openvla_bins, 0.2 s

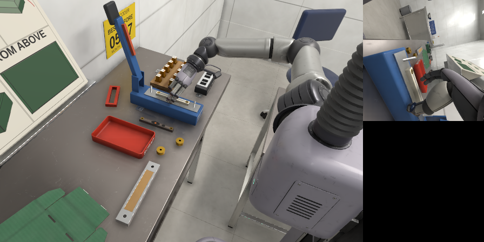R -27 -84 923, -58 64 51, -28 43 -86, 56, tips 13 5 105, 20 73 105, 6 73 105, -9 34 55. Base. Camera 645, 10 -72 -69

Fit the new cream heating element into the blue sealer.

129 120 118 128 128 128 173 128 129 128 128 128 128 128 128 128 128 128 128 128 128 128
